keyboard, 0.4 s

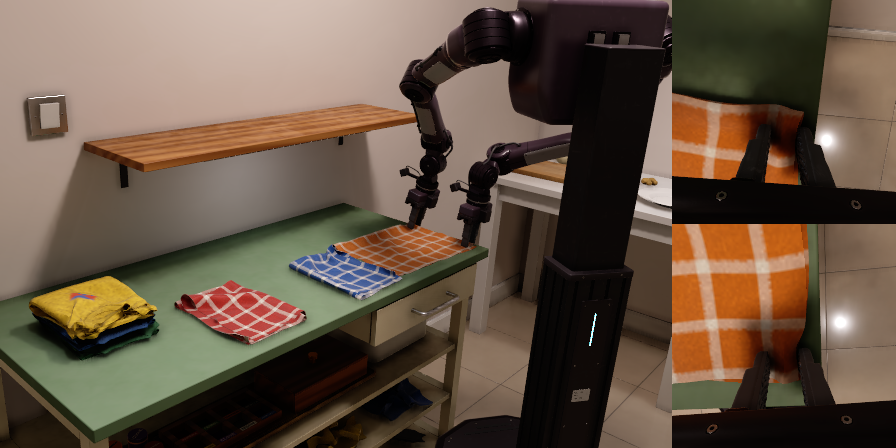R 422 698 1884, -10 99 2, 68 5 73, 26. L 277 697 2026, -18 98 11, 68 4 74, 24. Base. Camera 1492, 1 33 94, 100 -4 0

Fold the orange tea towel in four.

R> a2 s3 x8 L> a3 s2 x6
